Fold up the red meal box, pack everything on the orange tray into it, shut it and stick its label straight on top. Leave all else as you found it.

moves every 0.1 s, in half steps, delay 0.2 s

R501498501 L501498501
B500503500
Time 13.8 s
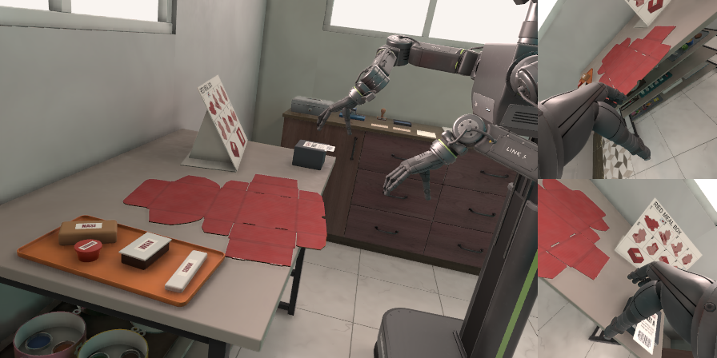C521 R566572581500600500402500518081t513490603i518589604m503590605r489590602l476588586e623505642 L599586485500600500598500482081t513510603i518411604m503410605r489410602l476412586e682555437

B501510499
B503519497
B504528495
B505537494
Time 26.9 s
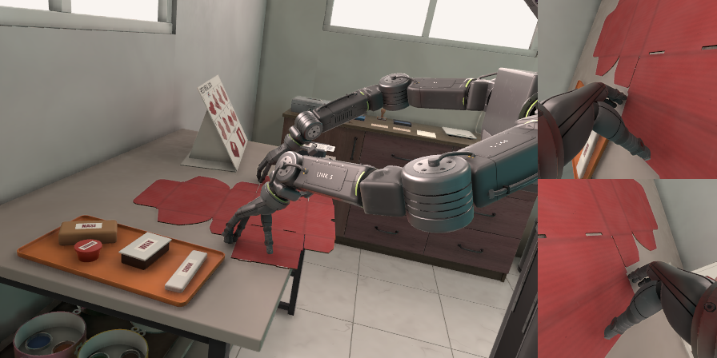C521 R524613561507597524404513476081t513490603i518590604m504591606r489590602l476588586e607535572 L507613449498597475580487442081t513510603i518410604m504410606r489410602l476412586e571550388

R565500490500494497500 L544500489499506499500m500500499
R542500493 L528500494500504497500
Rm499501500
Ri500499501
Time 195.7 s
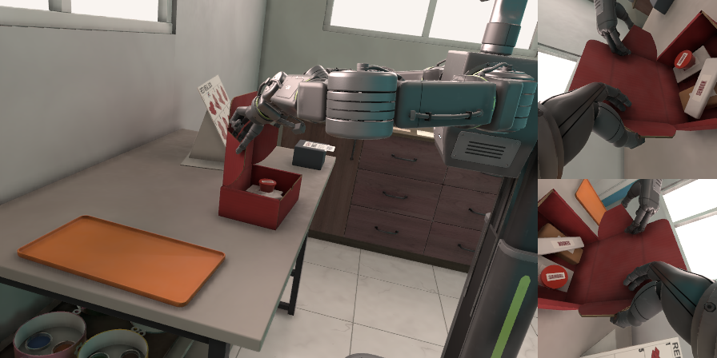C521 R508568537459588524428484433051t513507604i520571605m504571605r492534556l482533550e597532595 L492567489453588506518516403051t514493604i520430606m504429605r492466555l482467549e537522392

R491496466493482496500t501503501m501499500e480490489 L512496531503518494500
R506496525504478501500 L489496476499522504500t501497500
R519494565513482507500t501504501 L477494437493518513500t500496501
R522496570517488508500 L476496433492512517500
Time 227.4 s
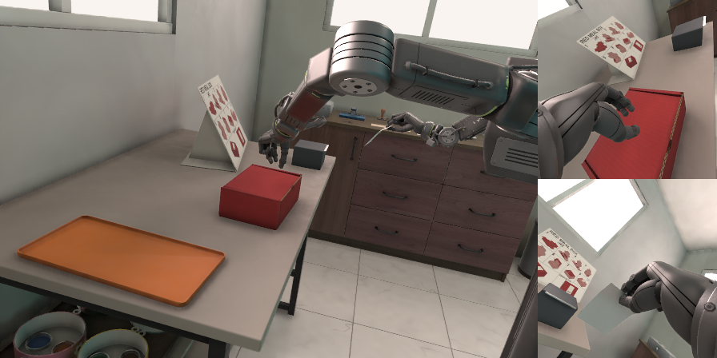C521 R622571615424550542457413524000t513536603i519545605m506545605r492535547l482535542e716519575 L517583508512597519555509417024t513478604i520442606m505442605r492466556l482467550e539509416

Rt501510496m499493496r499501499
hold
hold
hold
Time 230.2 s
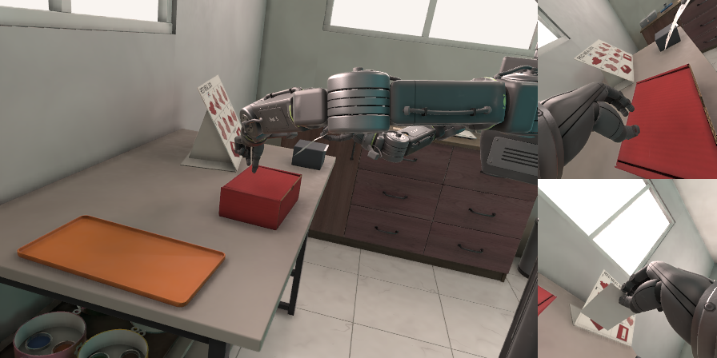C521 R551570546420550534454414520000t513536603i519545605m505545604r491536547l482535542e656555578 L501584499504598521524519405024t513478604i520442606m505442605r492466556l482467550e540524406

R408498405500494500500 L483500486502514507500
R410496406 L483500486502514507500
R411498407500494500500e406508419 L483498486503512506500
R417502416e417500421 L483498489503512506500
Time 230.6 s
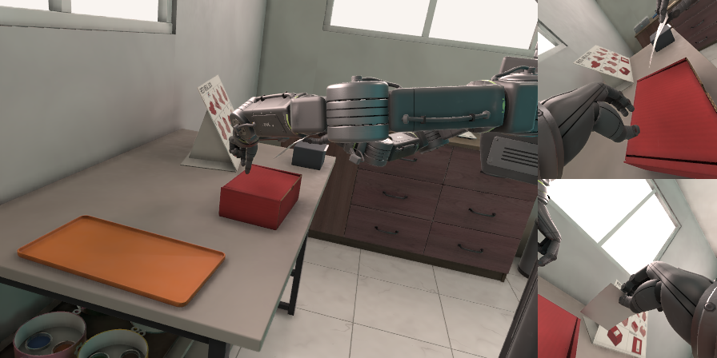C521 R535570529419550532454413519000t513536603i519545605m505545604r491536547l482535542e639564565 L498584497502598521515521403024t512478604i520442606m505442605r492466556l482467550e540527406

R429508427e432498427 L483498489502512507500
R449516446500496500500e453500442 L487500490500510506500
R468520467t500509497e472502460 L488498492500508506500
R487516485e487502479 L494498494500506503500
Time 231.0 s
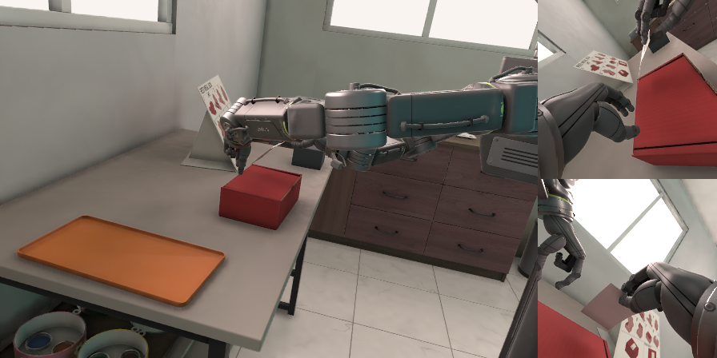C521 R520571515419550530453413518000t513536603i519545605m505545604r491536547l482535542e624566551 L494584495500597523507522403024t512478604i520442606m505442605r492466556l482467550e540530407

hold
hold
hold
hold
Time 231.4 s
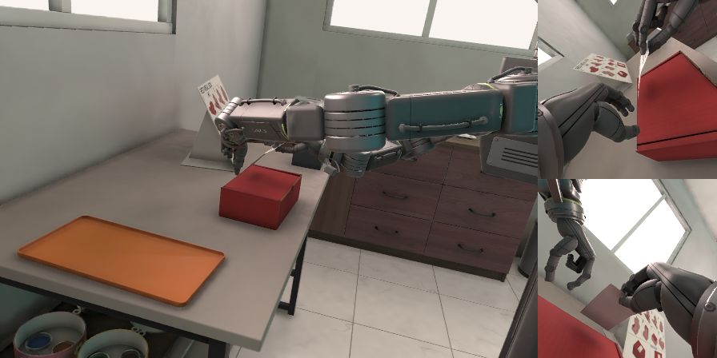C521 R517573512419550529453413517000t512536604i519544605m505544604r491536547l482535542e621566546 L492584494499597523503523403024t513478604i520442606m505442605r492466556l482467550e540531408

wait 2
R504498504
L504496501
hold
R504498501
hold
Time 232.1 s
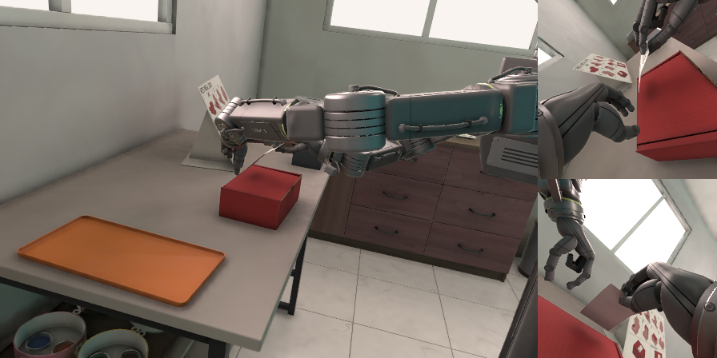C521 R517573512419550529453414517000t512536604i519544605m505544604r491536547l482535542e621566546 L492584494499597523503523403024t513478604i520442606m505442605r492466556l482467550e540531408

hold
R501506501500496500500
R501516501501490499500 L504498504
R504530498501488496500 L511500524
R508540497498490493500 L517500546
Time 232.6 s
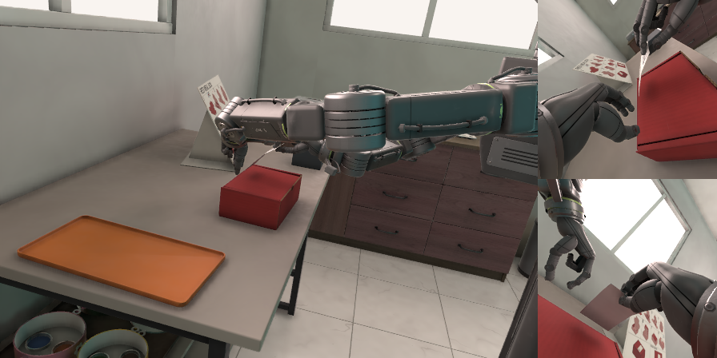C521 R517574512418550529453414517000t512536604i519544605m505544604r491536547l482535542e621566546 L493584494499597523503523403024t513478604i520442606m505442605r492466556l482467550e540530408

R514544497497494489500 L524500573
R520542497495498485500 L529500588e492496564
R522544494494498480500e507506504 L532502597
R524546492494500480500e509504503 L534506595
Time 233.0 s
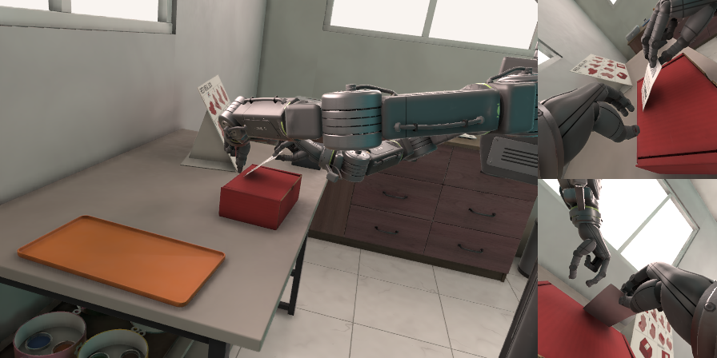C521 R518580511419553524449415514000t512536604i519544605m505544604r491536547l482535542e623567547 L494584500500597522503522403024t512478604i520443606m505442605r492466556l482467550e539531412

R522542494495500482500 L529512586
R518532495495500485500 L524516570
R511518497497500489500 L518528545
L510540521
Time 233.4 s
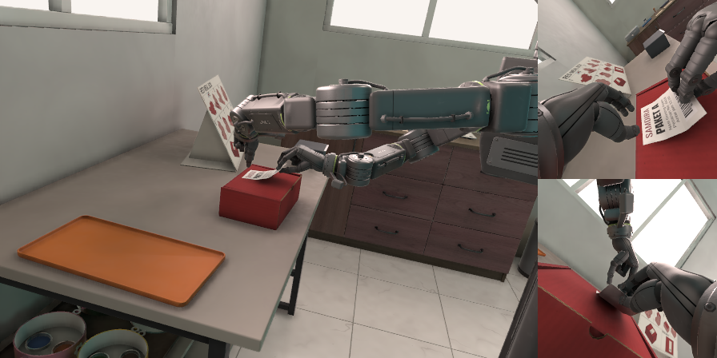C521 R522588510425563522439422517000t512536604i519544605m505544604r491536547l482535542e625569548 L499586516500597522503522403024t512478604i520443606m505442605r492466556l482467550e538530424

L506540506
L504532501
hold
L504510498
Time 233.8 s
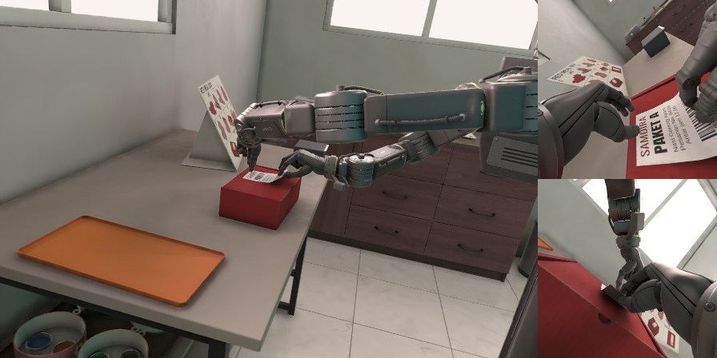C521 R523591510429567521436426518000t512535604i519544605m505544604r491536547l482535542e625569548 L501592522500597522503522403024t513478604i520443606m505442605r492466556l482467550e539534430

Lt500501501
Rt501511495
Lt500502501
Lt500503501
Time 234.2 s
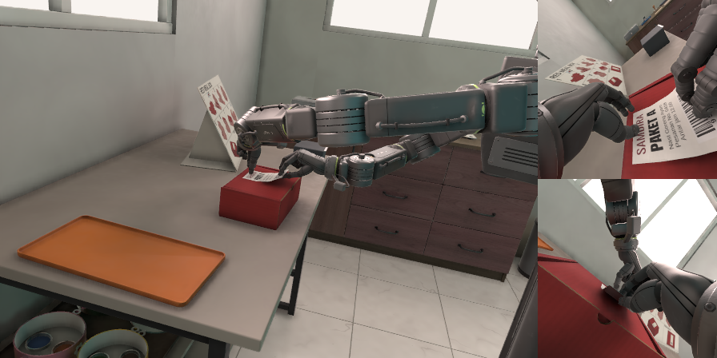C521 R523591510428567521436425518000t512535604i519544605m505544604r491536547l482535542e625569548 L501593522499597522503522403023t512477604i520443606m505442605r492466556l482467550e540535431

Rt501506499i499497499m500497499 L504510501
Rt500500501i500501500m500500501 Lt500504501
Rt500499500m500501500
Rt500499500i500502500m500502500
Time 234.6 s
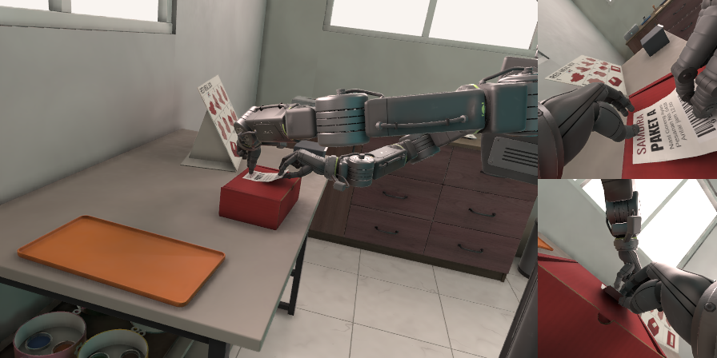C521 R523591510428567521436426518000t512535604i519544605m505544604r491536547l482535542e625569548 L501593522499597522503522403023t513477604i520443606m505442605r492466556l482467550e540535431

Rt500498499i500502500m500503499 Lt501504501
Rt500497500i500503500m500503500 Lt501505501
Rt501492500i500507500m500506500r500499503l500498502
Rt501491500m500506501l500498504
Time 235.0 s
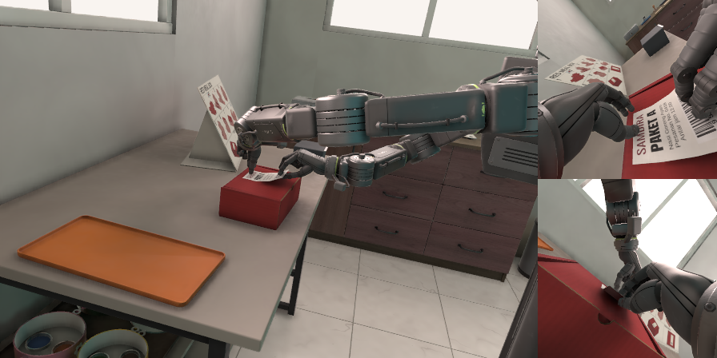C521 R523591510428567521436426518000t512533604i519546605m505546604r491536547l482535542e625569548 L501593522499597522503522403023t512478604i520443606m505442605r492466556l482467550e540535431

Rt501491500r500498506 Lt501505501
Rt501493500r500499503l501500505 Lt501505501
R510498498i501501500
R521496495r500500502l501500503 Lt501506501
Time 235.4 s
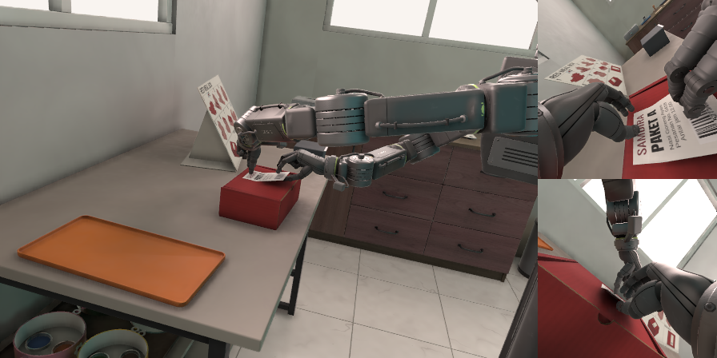C521 R523591510429567521436426518015t513525604i519553605m505553605r491534550l481533546e625569548 L501593522499597522503522403023t513478604i520443606m505442605r492466556l482467550e540535431

R537494496t500499500 L503502500
R550490503t500503500 L503488500
R560484515r500500502 L514482497
R571478529e548496551 L536482488
